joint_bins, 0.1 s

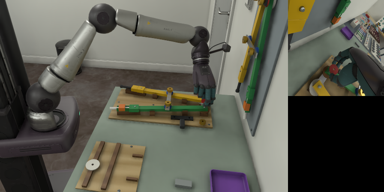R joints -20 45 -24 61 -20 79 97, 651 -40 70, 0 0 -100, -2 -100 0, 24, tips 15 27 124, 23 67 125, 6 65 125, -10 41 58, -22 41 52. Torso joints 492. Base. Camera 334 -785 593, 9 83 -54, 99 -12 -1

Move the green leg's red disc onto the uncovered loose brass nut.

129 127 128 130 128 126 127 26 128 128 128 128 128 128 128 128 128 128 128 128 128 128 128 128 128 128 128
